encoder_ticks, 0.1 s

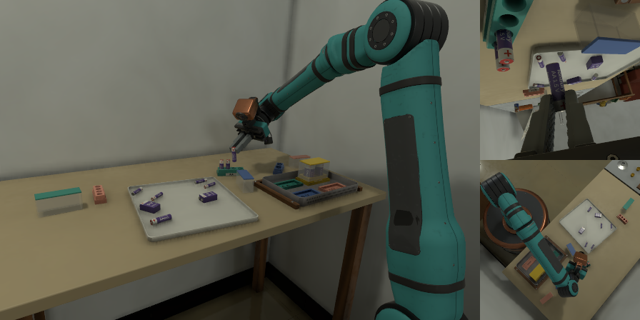R joints -1 13 104 48 94 -127, 670 176 106, -37 74 -56, -89 -45 0, 13. Camera -243 541 367, 88 -37 -29, -37 -93 6
2038,2201,3232,2598,3112,601,13

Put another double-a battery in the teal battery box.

2057,2276,3174,2618,3215,546,6
